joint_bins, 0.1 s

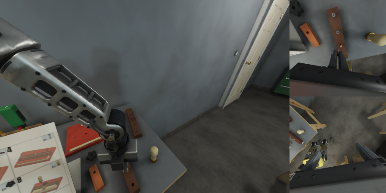R joints 11 138 3 86 137 -106 0, 301 -437 442, 0 0 -100, 0 -100 0, 110. L joints 133 6 -139 124 -63 37 -94, 315 64 95, 0 0 -100, 3 -100 0, 7. Torso joints 443. Base. Head -3 29. Camera 130 -5 484, 88 -4 -48, -5 -100 0

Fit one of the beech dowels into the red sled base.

129 127 127 129 128 128 128 255 120 147 129 123 119 141 120 0 129 128 128 128 128 128
